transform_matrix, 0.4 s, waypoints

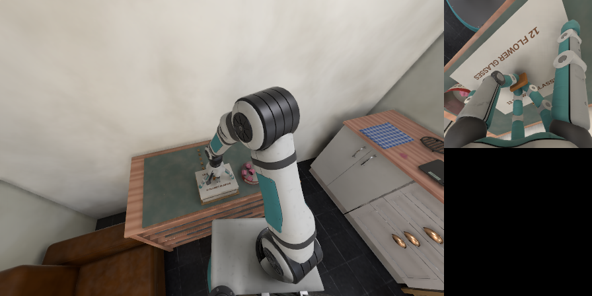R 438 205 125, 0 0 -100, 97 26 0, 4, tips 0 -10 146, 100 -33 140, 6 8 147, -6 8 147, -90 -29 145. Base. Camera 19 186 899, 64 -2 -77, -3 -100 0
matrix: -0.261 0.965 0.004 0.438 0.965 0.261 -0.004 0.205 -0.005 0.003 -1.000 0.125; gripper: 0.004; thumb: 0.000 -0.010 0.146; index: 0.100 -0.033 0.140; middle: 0.006 0.008 0.147; ring: -0.006 0.008 0.147; little: -0.090 -0.029 0.145
base: 0.000 0.000 0.000

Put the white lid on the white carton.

matrix: -0.259 0.966 0.005 0.440 0.966 0.259 -0.004 0.204 -0.005 0.003 -1.000 0.106; gripper: 0.005; thumb: 0.000 0.010 0.132; middle: -0.006 -0.007 0.135; ring: 0.006 -0.009 0.133; little: -0.089 -0.029 0.145
